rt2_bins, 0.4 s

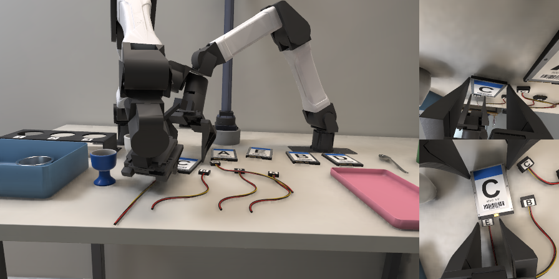R 325 -150 14, -40 9 -91, 25 97 -1, 40. L 226 -107 14, 50 -13 -85, 25 97 0, 75. Camera 938 -71 224, -97 2 -23, 1 100 4

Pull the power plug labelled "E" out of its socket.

0 128 127 128 127 128 128 211 128 129 128 129 128 128 36
